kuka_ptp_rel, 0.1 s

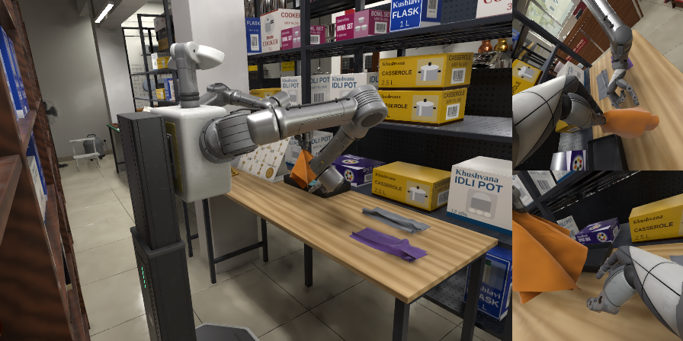R joints 93 44 -120 114 152 33 17, 597 -1 102, -8 80 -59, 100 10 0, 28, tips 14 20 134, 17 81 136, 6 47 80, -11 43 71. L joints 89 63 -82 124 80 -44 8, 598 72 278, 21 5 -98, -26 97 0, 0, tips 17 -43 136, 18 -58 136, 7 -49 68, -11 -47 61. Torso joints 733. Base. Camera -340 -1016 597, 51 82 -28, 84 -54 -6

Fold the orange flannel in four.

R: PTP_REL {A1 -0.10, A2 -0.88, A3 0.20, A4 -0.19, A5 0.65, A6 0.75, A7 -0.18}
R: GRIP(27.6)
